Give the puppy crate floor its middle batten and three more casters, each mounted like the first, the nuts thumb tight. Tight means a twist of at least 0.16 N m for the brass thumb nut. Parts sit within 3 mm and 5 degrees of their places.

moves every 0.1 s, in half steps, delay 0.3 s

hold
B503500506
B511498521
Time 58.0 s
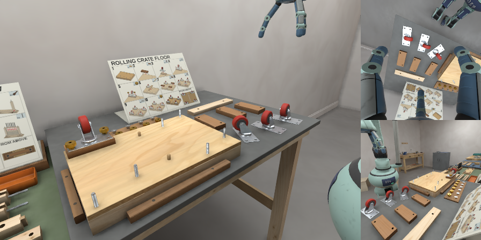C522 R589500433500600500412500452142t500418647i571541647m429541647e596415350

B520497538
B524497546
B522498541
B514498526
hold
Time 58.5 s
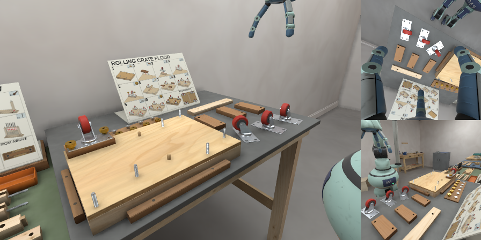C522 R579500437500600500416500446142t500418647i571541647m429541647e593415354

hold
hold
hold
hold
hold
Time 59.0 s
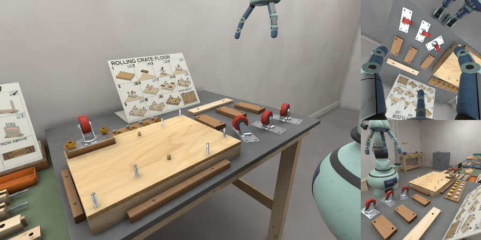C522 R570500440500600500420500440142t500418647i571541647m429541647e589415359

hold
R488502518500514500500t500504500i496498500m504498500
R474510540500530500500t500512500i490494500m510494500
R461530563500546500500i490494500m510494500
R452550576500558500500t500510499i491495499m509495499
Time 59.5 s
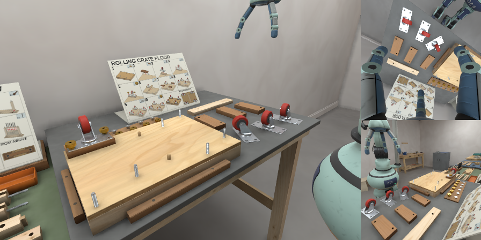C522 R570500441500600500419500442142t500418647i571541647m429541647e589415359

R448564583500564500500t500507500i491495500m509495500
R447570585502566501500t500506500i490495500m510495500
R448574583502564501500t500505500i490494500m510494500
R450578580502562501500t500506500i496498500m504498500
R451582578502560501500t500507500i496498500m504498500
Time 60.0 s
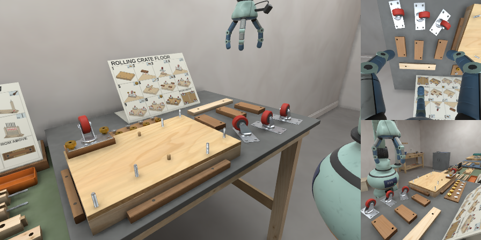C522 R556514462501600499400501495111t500435647i554532647m446532647e581427383

R452586576502558501500t500508500i497498500m503498500
R455590571502554501500t500504501i489493500m511493500
R457596567502552501500t500501500i498499500m502499500
R460598560504548502500t500502500
R465602556504542502500i504502500m496502500
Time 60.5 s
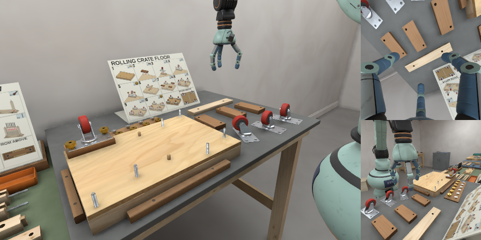C522 R543536484501600499413501549092t500444647i546527647m454527647e571449406

R473604545502534501500
R480602532502526501500
R487580520502514501500
R493556508502506501500
R498530504
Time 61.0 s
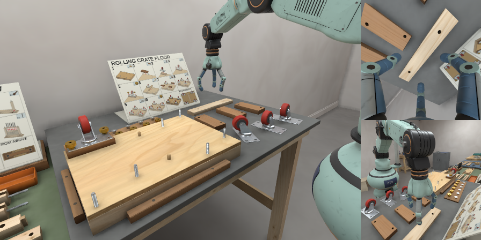C522 R535564497500600499436501577091t500446647i546527647m454527647e565478420

R500510500
hold
hold
R497520505502502501500
R493540508
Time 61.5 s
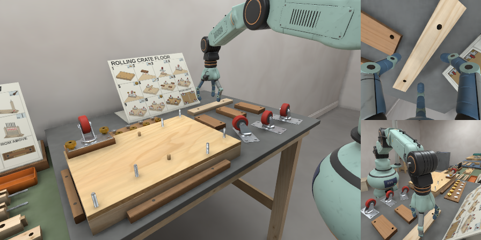C522 R534572498500600499438500579091t500446647i547527647m453527647e564484421

R495548504
R498538504
R500522500
hold
hold
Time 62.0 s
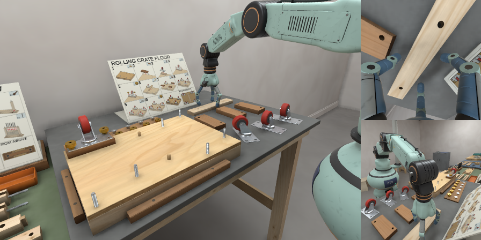C522 R533580499500600500439500579091t500446647i547527647m453527647e563491422

hold
Rt500506500i495497500m505497500
Rt500512500i490494500m510494500
Rt500512500i490494500m510494500
Rt500503499i496498499m504498499
Rt500504499i493496499m507496499
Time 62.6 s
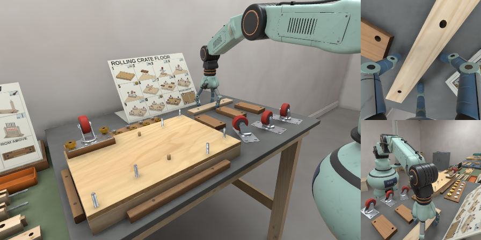C522 R533581499500600500439500579087t500449647i545526647m455526647e563492422

Rt500507498i490494497m510494497
Rt500512498i486492497m514492497
Rt500512498
Ri494494499m506494499
Rt500509499i501495500m499495500
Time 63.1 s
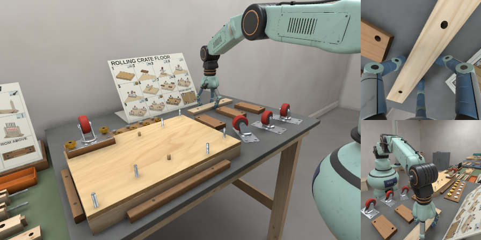C522 R533581499500600500439500579063t500457646i533520645m467520645e563492422

Rt500507500i504496501m496496501
Rt500508499
Rt500512497i499492499m501492499
Rt500514497i496490498m504490498
hold
R500498500t500512497m503491498
R500482500i498491498
R497462496501498498500
R492440477501492498500m501491499
R481426456500482500500
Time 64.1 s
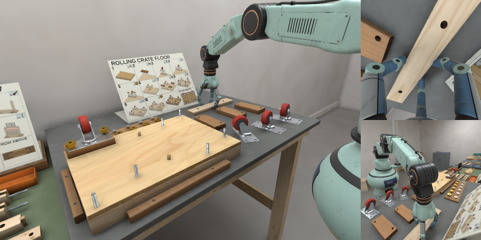C522 R533581499500600500439500579058t500458647i529519646m471519646e563492422

R471428432500474500500i499491499
R463436414498466499500
R458446405498462499500
R457456399498460499500
R456464397498458499500
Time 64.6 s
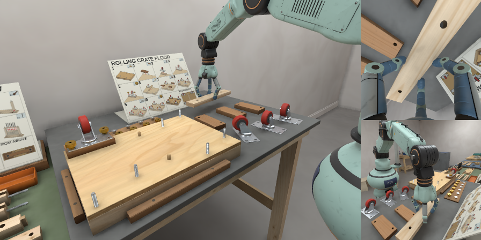C522 R529566490500600501429499571059t500457646i529518645m470518646e562471416

R454468396498458499500
R453472393498458499500
R454476391498456499500
R455480394496456498500
R453484393496458498500
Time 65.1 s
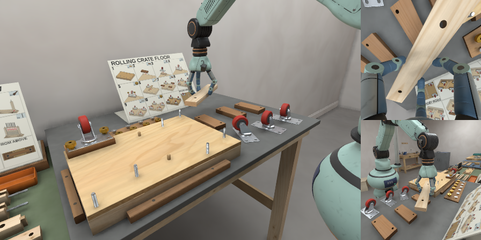C522 R516553459500600501406500535059t500457646i530518646m471518646e557445395

R453488390497458501500
R453490390497456501500
R456492392498456499500
R455496394498458499500
R453500393497458501500
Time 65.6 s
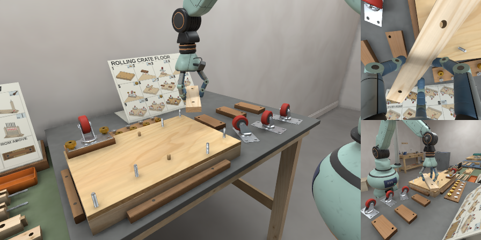C522 R503549429500600501400500495059t500457646i530518646m471518646e555435380

R454506391497456501500
R458514397498458499500
R461520408500464500500
R474528436499476502500
R485530465497486501500
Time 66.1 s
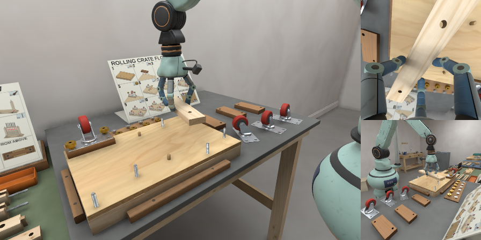C522 R491549400500600500411501454059t500457646i530518646m471518646e550432368

R493518487
R497504496500498500500
R500500500
hold
R498500499
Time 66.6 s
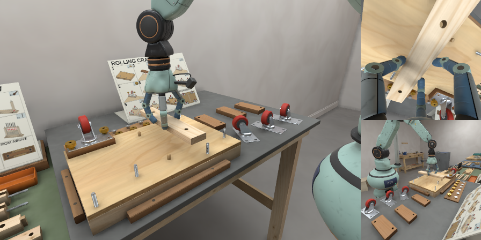C522 R486555387501600500420500440059t500457646i530518646m471518646e545434365

R485498490499500502500
R469500481
R456512472499502502500
R450526466
R461532475497500501500
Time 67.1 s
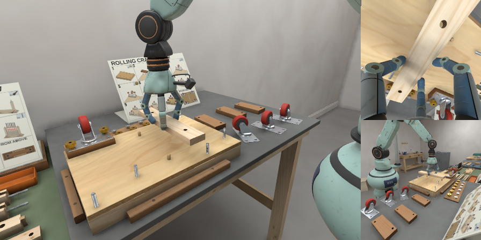C522 R483555386500600500420500440059t500457646i530518646m471518646e544436365

R478530486
R491518495
hold
hold
R501506498501500503500
